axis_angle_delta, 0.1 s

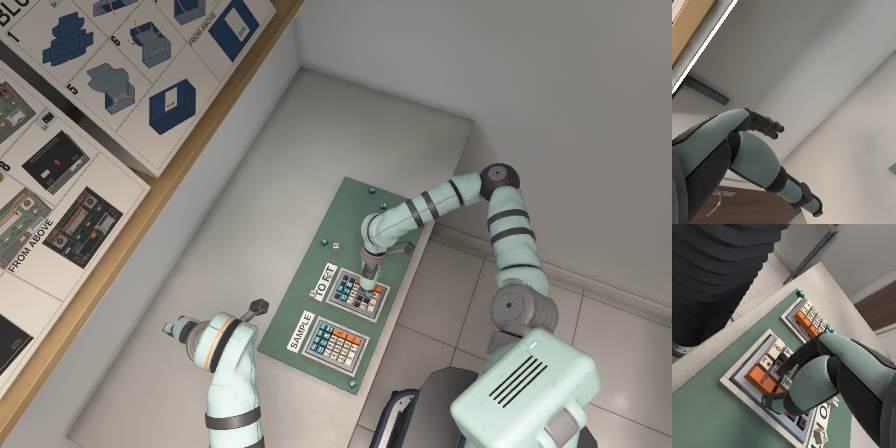R 382 -270 902, 0 -14 -99, 1 99 -14, 16, tips 12 18 105, 13 56 104, 5 37 62. L 566 73 1302, 0 0 -100, -100 0 0, 81, tips 13 10 103, 18 -89 104, 3 -90 105. Base. Camera 262 160 2113, 20 -41 -89, -92 -40 -3

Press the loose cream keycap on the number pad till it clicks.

right position: 0.0 -0.4 -0.9; rotation: -0.98 0.17 0.05 0.9; gripper: 2.1; thumb: 0.0 0.0 0.0; index: -0.1 1.1 0.2; middle: 0.0 0.0 0.0
left position: 0.1 -0.1 0.0; rotation: 0.99 0.06 -0.10 0.1
